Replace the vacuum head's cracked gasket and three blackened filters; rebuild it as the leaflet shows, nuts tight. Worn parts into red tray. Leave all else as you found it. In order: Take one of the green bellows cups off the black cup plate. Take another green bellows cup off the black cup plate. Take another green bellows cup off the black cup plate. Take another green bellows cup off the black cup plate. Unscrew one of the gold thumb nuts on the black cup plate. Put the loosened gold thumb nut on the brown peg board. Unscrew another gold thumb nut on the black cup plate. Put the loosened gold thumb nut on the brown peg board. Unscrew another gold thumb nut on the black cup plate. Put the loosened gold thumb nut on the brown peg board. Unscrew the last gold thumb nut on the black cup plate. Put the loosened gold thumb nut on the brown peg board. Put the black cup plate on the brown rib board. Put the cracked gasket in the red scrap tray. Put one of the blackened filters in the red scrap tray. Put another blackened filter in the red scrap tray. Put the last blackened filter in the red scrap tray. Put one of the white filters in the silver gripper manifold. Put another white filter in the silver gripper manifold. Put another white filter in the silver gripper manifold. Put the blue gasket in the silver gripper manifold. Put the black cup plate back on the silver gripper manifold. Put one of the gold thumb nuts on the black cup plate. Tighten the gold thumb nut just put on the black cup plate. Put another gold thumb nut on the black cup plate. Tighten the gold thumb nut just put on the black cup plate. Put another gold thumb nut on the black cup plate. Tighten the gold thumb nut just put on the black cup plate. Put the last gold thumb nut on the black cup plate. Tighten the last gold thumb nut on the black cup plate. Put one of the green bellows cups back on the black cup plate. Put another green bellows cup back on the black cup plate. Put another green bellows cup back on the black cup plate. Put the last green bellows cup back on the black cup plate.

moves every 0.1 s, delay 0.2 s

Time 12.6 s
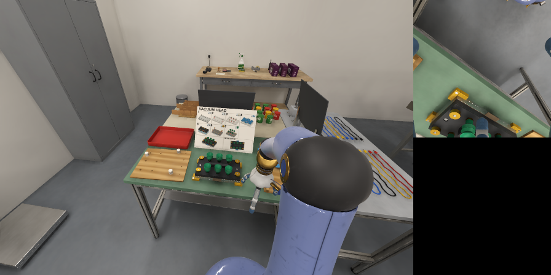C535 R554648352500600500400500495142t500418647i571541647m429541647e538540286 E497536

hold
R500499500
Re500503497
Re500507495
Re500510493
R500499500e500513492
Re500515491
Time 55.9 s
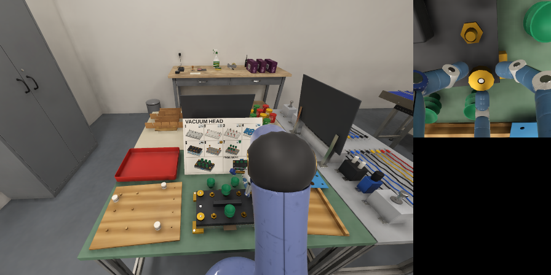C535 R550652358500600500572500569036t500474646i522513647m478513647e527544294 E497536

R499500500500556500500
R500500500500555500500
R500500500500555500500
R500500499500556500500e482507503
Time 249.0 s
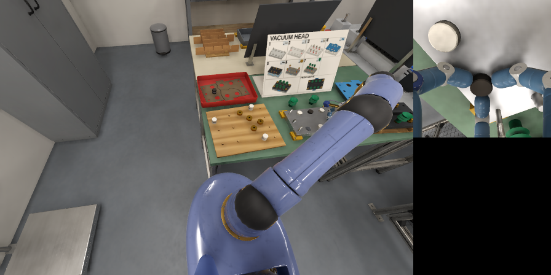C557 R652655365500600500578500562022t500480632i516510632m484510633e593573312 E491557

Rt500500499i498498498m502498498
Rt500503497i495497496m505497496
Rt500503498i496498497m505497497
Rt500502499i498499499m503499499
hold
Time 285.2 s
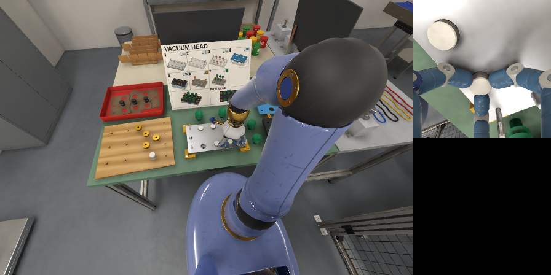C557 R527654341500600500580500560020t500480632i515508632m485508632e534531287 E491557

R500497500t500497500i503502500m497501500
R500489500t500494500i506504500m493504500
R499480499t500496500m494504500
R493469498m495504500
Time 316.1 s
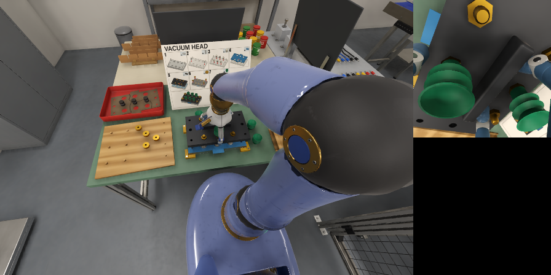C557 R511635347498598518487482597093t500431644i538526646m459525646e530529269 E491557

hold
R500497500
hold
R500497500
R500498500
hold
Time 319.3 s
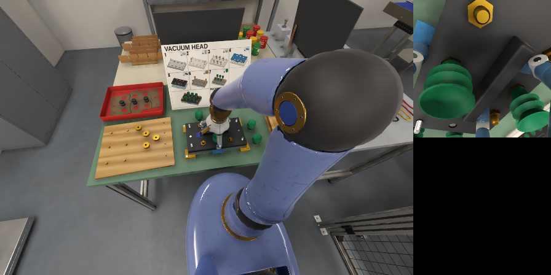C557 R510646348497598517485482597093t500431644i538526646m459525645e531530279 E491557

R500503500t500509503i502498502m501498502
Rt500503504i510502503m493503504
Rt500496504i522509503m481509504
R500503500t500489501i528512500m474513500
Rt500492501i525512498m476512498
Rt500492499m485508497
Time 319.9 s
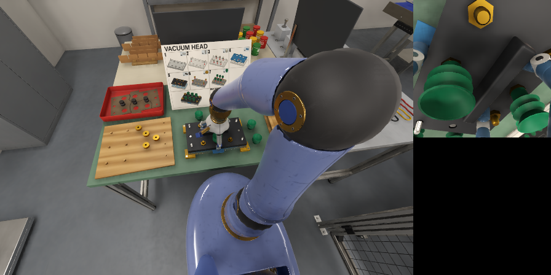C557 R510646348497598518485482597112t500427647i551531649m449531650e531530280 E491557

Rt500494499
Rt500494498
Rt500496498
R501496498500500500500t500497498
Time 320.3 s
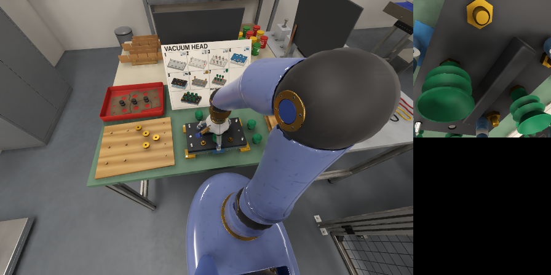C557 R510647348497598518485482597142t500419648i570541647m429541647e531530280 E491557

R501486497
R501476496498500500500t500500499
R501471497493500499500t500501501
R500472499489500498500t500502501
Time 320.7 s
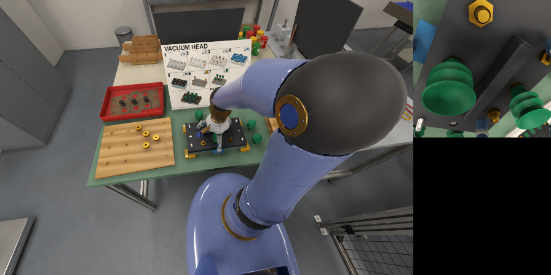C557 R511643347497598517485482597142t500416646i570541647m429541647e531529275 E491557

R500477501488500498500
R500485501490500498500
hold
R500499500
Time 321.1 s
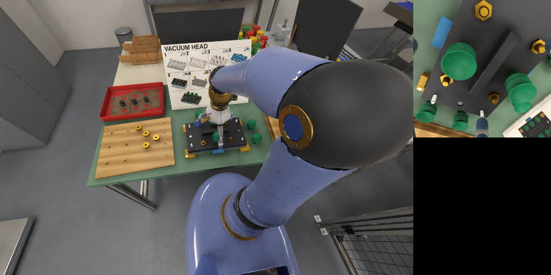C557 R511632346499600503485497599142t500418646i571541647m429541647e531529276 E491557

hold
hold
R486498500t500506500i496497500m505497500
R471496500500497500500t500512500i491495500m510494500
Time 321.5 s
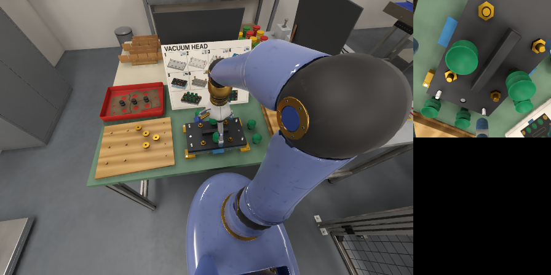C557 R511631346500600500485500599142t500418646i571541647m429541647e531529277 E491557

R461496501500483500500t500512500i490494500m510494500
R456498502500467500500t500510500i491495499m509495499
R455500502500457500500t500506500i491495499m509495499
R456500501500452500500t500505500i491495500m509495500
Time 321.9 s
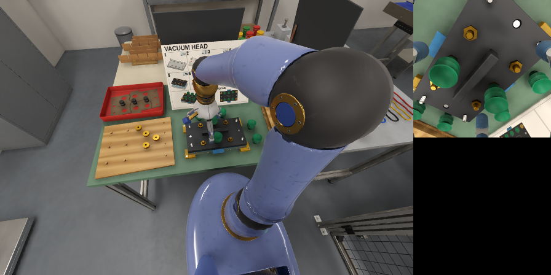C557 R495630347501600500460500592122t500431647i560534647m440535647e529530282 E491557

R456500501500450501500t500505500i490494500m510494500
R455500501500450501500t500506500i489494500m511494500
R456500501500451501500t500507500i490494500m510494500e493509528
R456500501500451500500t500508500i490494500m510494500
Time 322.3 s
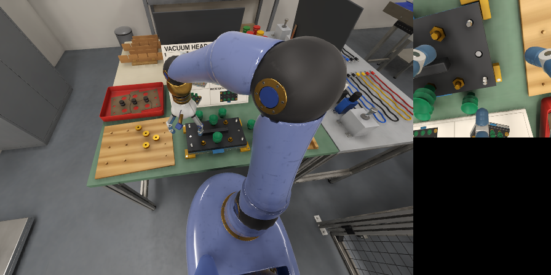C557 R476630347500600500409500541100t500438647i549528647m452528647e525533292 E491557

R457500502500451500500t500508500i490494500m510494500
R455500501500451501500t500508500i490494500m510494500
R456503501500451501500t500509500i490494500m510494500
R459508500500451501500t500509500i490494500m510494500
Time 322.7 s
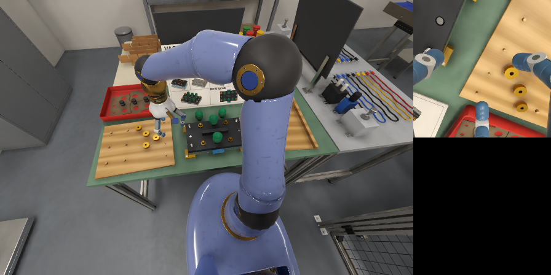C557 R457630348500600500405500468075t500448647i537521647m463521647e520539306 E491557

R470521500501451500500t500512500i494497500m505497500
R482532501501454500500t500512500i495498500m505497500
R492533500500469501500t500512500i497498500m503498500
R498526500500485501500t500504499i494496498m506497498
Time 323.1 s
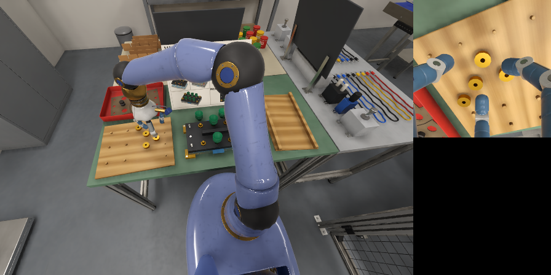C557 R443639348501600500451500413054t500461647i528516647m472516647e513548318 E491557

R501515500501494501500t500516494i477487490m523487490
Rt500504500i499500500m501500500
Rt500512497i489494496m511494496
Rt500496503i512507505m489507505
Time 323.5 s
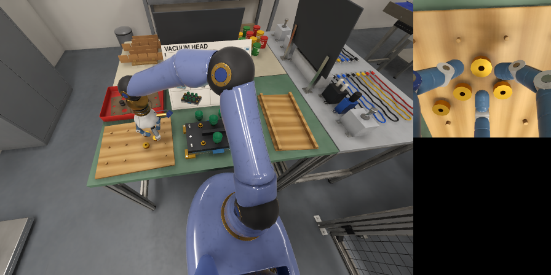C557 R443646348500600500464500407023t500474644i514508642m486508642e513551321 E491557

R501501500
R500508500m490505503
R499515500i504502501
R499517500
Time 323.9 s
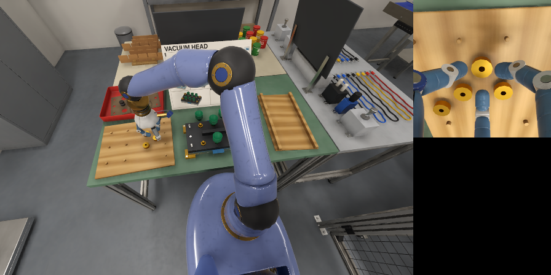C557 R443647348500600500464500407040t500471646i524514646m476514646e512551322 E491557

R499515500
R500508500
hold
hold
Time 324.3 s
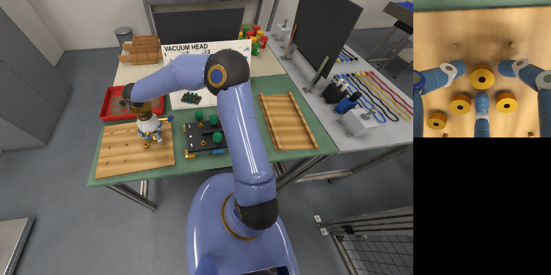C557 R443653348500600500464500407043t500471647i525515647m474514646e511553323 E491557

R500500500
Rt500503500i498499500m502499500
Rt500505500i496497500m504498500
Rt500505500
Rt500505500i496497500m504498500
Rt500505500i495498500m504498500
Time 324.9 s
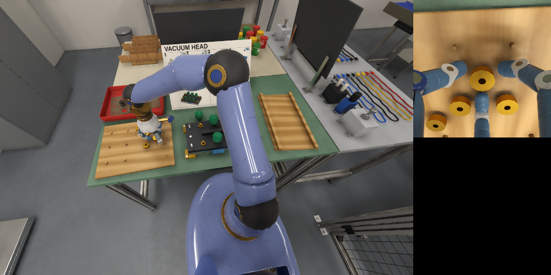C557 R443653348500600500464500407037t500474647i523513647m476513646e511553323 E491557

Rt500505500i495498500m504498500
Rt500505500i495498500m504498500
Rt500505500i499500500m504498500
Rt500503499i497498498m502499499
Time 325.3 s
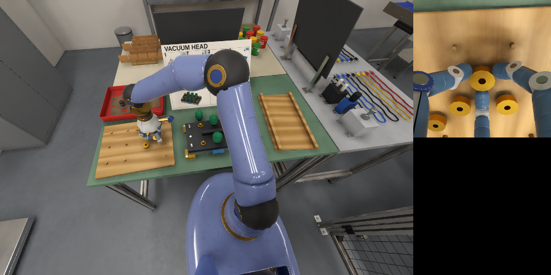C557 R443653348500600500463500407027t500479647i519511647m481511646e511553323 E491557

Rt500507496i490494495m508495496
Rt500509495i487492493m512493494
hold
R500497500
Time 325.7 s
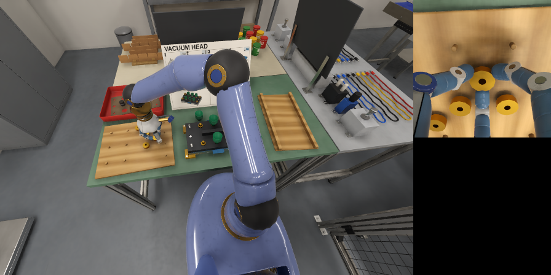C557 R443654348500600500464500407024t500481646i517510646m482511646e511553323 E491557

R500486500i489493495m511494495
R501472500
R502456500500499500500
R507448501500498500500t500509496i488492494m511493494
